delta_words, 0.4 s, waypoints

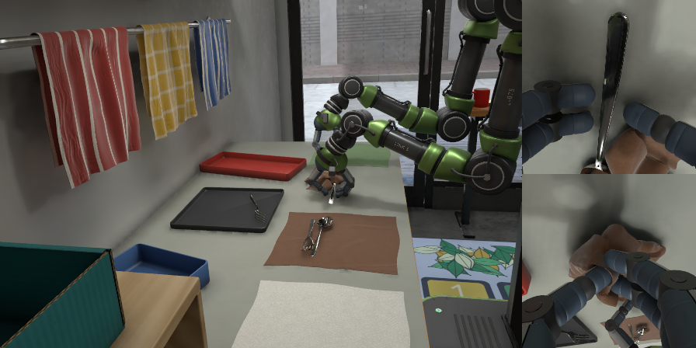R 186 446 1414, -10 91 -41, 94 -4 -33, 0, tips 0 -6 145, 12 5 148, -12 7 147. L 176 512 1237, 2 99 11, -98 0 21, 20, tips 0 19 129, 12 -18 131, -12 -18 131. Base. Camera 515, -2 33 94, 100 6 0

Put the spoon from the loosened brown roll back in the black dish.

R right 0t500520488i500481490m500481491 L right 0 tipaway 0 close 16t500491500i500508500m500508500 B500500500
